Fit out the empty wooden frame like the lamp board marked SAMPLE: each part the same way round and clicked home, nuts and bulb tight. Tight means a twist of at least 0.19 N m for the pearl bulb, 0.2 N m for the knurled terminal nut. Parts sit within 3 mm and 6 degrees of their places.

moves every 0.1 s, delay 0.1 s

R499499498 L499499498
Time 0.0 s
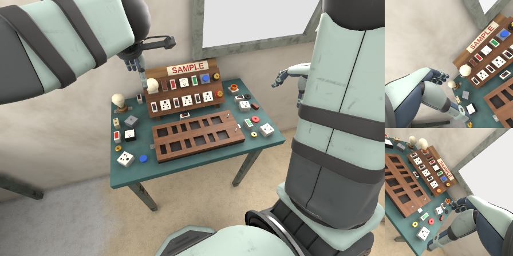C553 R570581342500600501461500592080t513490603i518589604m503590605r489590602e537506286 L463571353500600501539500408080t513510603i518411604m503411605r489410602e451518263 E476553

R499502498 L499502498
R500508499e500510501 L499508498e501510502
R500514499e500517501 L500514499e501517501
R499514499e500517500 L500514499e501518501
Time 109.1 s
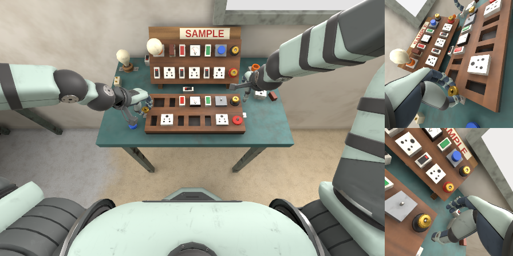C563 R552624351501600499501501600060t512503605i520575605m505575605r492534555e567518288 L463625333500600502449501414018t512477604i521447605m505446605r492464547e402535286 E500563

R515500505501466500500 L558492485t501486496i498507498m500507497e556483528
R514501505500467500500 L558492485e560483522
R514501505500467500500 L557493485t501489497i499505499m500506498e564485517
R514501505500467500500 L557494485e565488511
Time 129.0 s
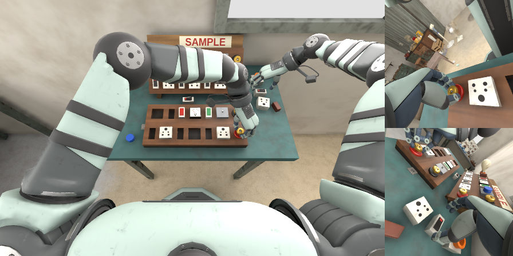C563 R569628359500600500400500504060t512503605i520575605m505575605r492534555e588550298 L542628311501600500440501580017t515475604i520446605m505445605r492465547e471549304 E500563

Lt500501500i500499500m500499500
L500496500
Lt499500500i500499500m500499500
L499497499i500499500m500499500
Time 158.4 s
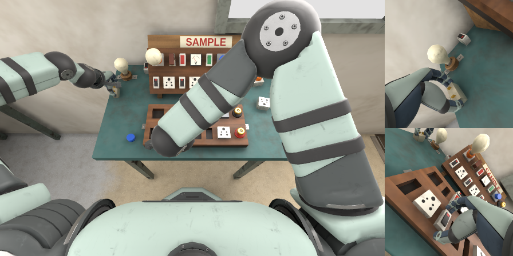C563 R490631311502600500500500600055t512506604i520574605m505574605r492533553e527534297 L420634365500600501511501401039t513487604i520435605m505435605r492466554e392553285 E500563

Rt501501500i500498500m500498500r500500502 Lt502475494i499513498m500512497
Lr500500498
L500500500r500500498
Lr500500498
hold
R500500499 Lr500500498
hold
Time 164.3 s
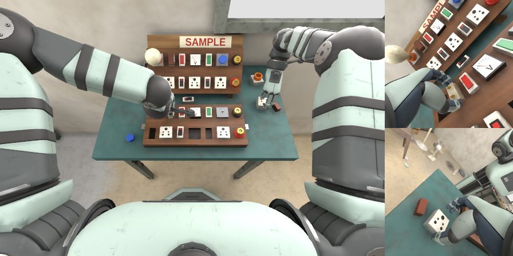C563 R572630346501600500479500402060t512503604i520576605m505575605r492533555e566549306 L481629334503600502509501400037t510486604i520436605m506435605r492464547e434540305 E500563

L498506498
L498508498
L498510498
L498512498t509458483m498522493
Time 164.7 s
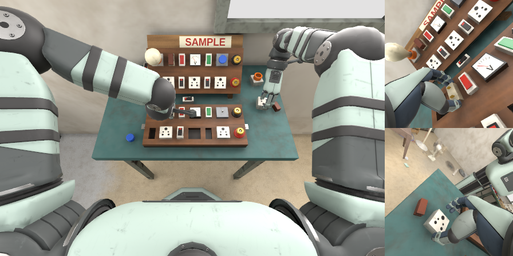C563 R572630346501600500479500402060t512503604i520576605m505575605r492533555e566549307 L481630334503600502511502401037t510486604i520437605m506435605r492464547e434540306 E500563

L498513498498500500500
L497512497t507458483i497522494m498522492
L497513497
L497513497
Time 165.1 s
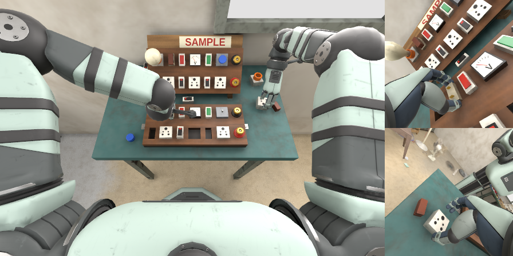C563 R572630347501600500479501402060t512503604i520576605m505575605r492533555e566549307 L481631335503600502511502401037t509486604i520437605m505435605r492464547e434541306 E500563

hold
hold
R498502501t500505500i500496500m500497500 L497506497499506502500t504477495i499511498m500511497
R498505501t500507500i500494500m500495500e504509502 L498500498499512503500t501500500i500501500m500501500
R498508500m500495500 L498499498500510502500t499501500i501500500m500499500
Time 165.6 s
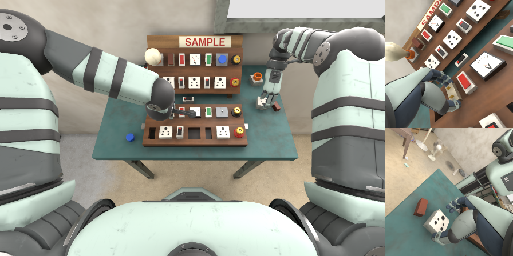C563 R571630347501600500479500402059t512504604i520575605m505575605r492533555e565549307 L481631335502600502507501400038t510486604i519436605m505435605r492464547e433541306 E500563

R499509498500500500500t500506500i500494500m500495500 Li500499500
R499507498t500505500i500495500m500495500 Lt497499500m500499500
R499505498t500504500i500495500m500495500 Lt498500500m500499500
Rt500504500i500495500m500495500 Lt499504499i500496500m500495500
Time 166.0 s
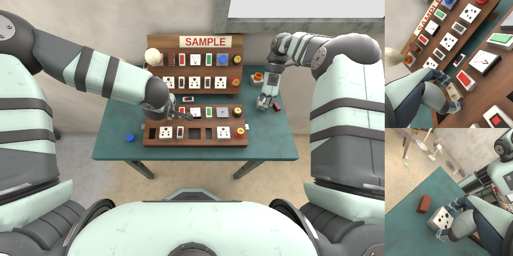C563 R571634346501600500479500402044t512511604i520567605m505569605r492533555e567552307 L481630334501600502499502400042t510489604i520434605m505434605r492464547e431540304 E500563

Rt500499500i500501500m500495500 Lt501508499i500492500m500491500r500501504
Rt501508499i499497500m500497499 Lt503505500i500491500r500502505
Rt501518497i499492499m500493498r500500498 Li500497500m500497500r500502506
Rt502526494i499488498m500490497 Lt502499501i500501500m500501500r500501504
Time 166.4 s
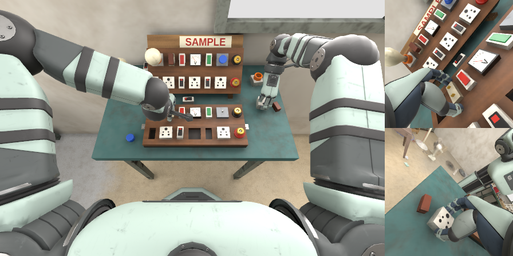C563 R571634346501600500479500402041t513512604i520566605m505565605r492533555e567553307 L481630334501600501499501400055t510494604i520426605m505426605r492465550e431540304 E500563

Rr500500497 Li500503500m500503500r500500503
R499497499t502525494i499487498m500488497 L500498499t501497500i500501500m500501500r500500502
R498488498500501500500r500500498 L499494499500501500500t501495500i500504500m500504500
R496477496500505500500r500500498e507489496 L498489498500502500500i500505500m500505500
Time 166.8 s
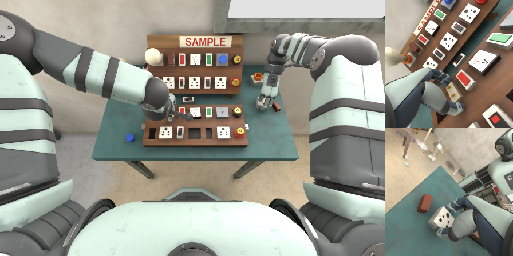C563 R571634346501600500479500402038t513514604i520565605m506565605r492533552e567553307 L481630334501600501499501400053t512493605i520427605m505427605r492466555e431540304 E500563

R487472491500516500500 L494487496500506500500t500499500i501500500m500501500
R478473487500527500500m499488497r500500498 L491487493500510500500t500493500i500503500m500503500r500500499e470501491
R471478484500534500500 L487489491500515500500t500499500i500501500m500501500r500500501e460504486
R468483482500537500500 L484491490500518500500t500494500i500504500m500504500r500499500e455507482
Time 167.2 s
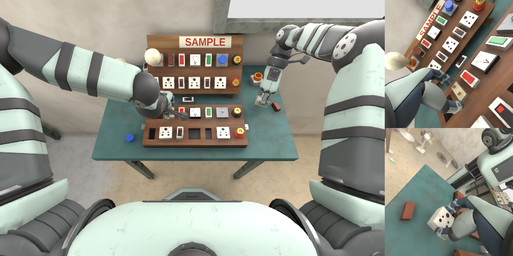C563 R566624344501600500458500409038t513514604i520565605m506565605r492534550e571543303 L478625332500600501490501401046t512489605i520430605m505430605r492466555e423538301 E500563

R467486482500538500500r500501498 L482493489500520500500t500502500i500501500m500501500r500500501
R468488482500538500500 L482494488500521500500
R468491482500538501500 L483496488500521500500
R468492483500539501500 L483497489500521500500t500502500
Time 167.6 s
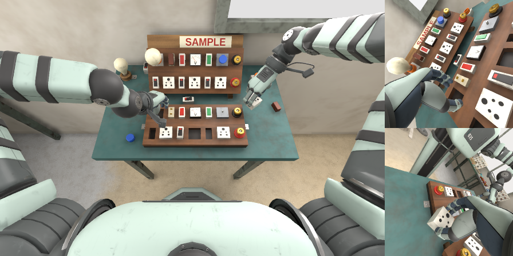C563 R551618336501600500412501452038t513514604i520565605m505565605r492534548e586530289 L471622328500600501459501409042t512488605i520433605m505433605r492466556e399544289 E500563

R469493483500539500500r500501499 L483499489500521500500
R468494483500539500500 L482500489500521500500
R468495482500538500500 L482500489501521500500
R468495483500538500500 L482500489501521500500
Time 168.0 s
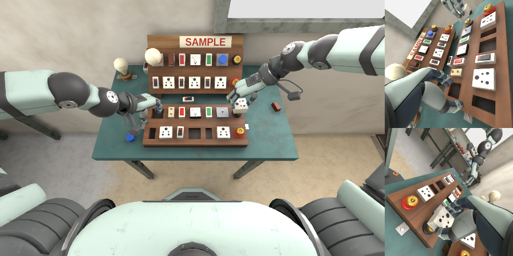C563 R539616330501600500400501500038t513514604i520565605m505565605r492535547e592526281 L464622324501600501436501423043t512489605i520433605m505433605r492466556e388549280 E500563

R468496483500539501500 L483501489500521500500
R469498483500539501500 L483502489500521501500
R469499484500539500500 L483503489500521501500
R469500484500539500500e449477509 L483504489500521500500
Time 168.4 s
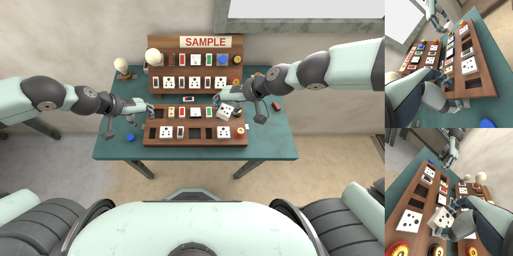C563 R526615323501600500416501554038t513514604i520565605m505565605r492535547e590520278 L456622320501600502416501446043t512489605i520433605m505433605r492466556e380555270 E500563

R470501484500537500500e435478508 L483504489500520500500
R472502486501534501500 L484505490500518501500
R473504486501533501500 L486506491500517501500
R473508485500534501500 L487507491500517500500
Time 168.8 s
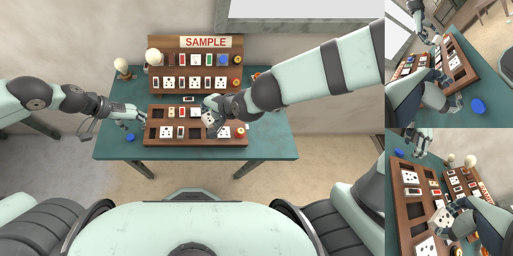C563 R512616316502600500461501592038t513514604i520565605m505565605r492535547e553508279 L448625315500600501403500476043t512489605i520433605m505433605r492466556e378558265 E500563

R477513487500530501500e427507494 L488508491500516500500
R484518490500522501500e452518508 L490510492500514500500
R492519495500513501500e473520515 L494511495500510501500
R498516498500506500500e486517514 L498511497500506501500
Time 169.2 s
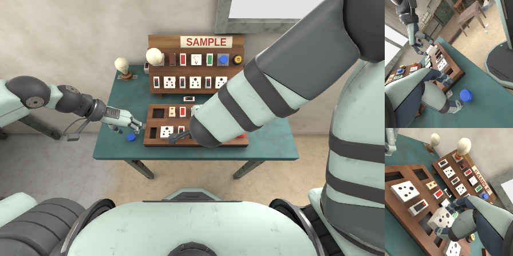C563 R504622312502600500497500600038t513514604i520565605m505565605r492535547e530514280 L444629313501600501400501498043t512489605i520433605m505433605r492466556e379559266 E500563

R501510499e495511511 L500508497
L500505498
R500500498
hold
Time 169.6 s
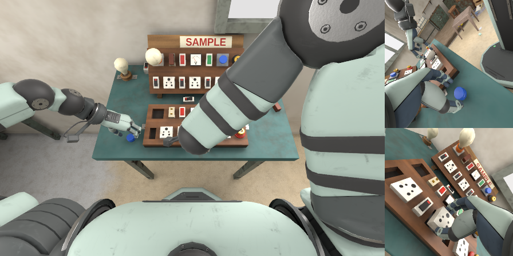C563 R503626311502600500501500600038t513514604i520565605m505565605r492535547e528516282 L443632312500600501400500502043t512489605i520433605m505433605r492466556e378559266 E500563

hold
hold
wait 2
R502499500 L501499499
hold
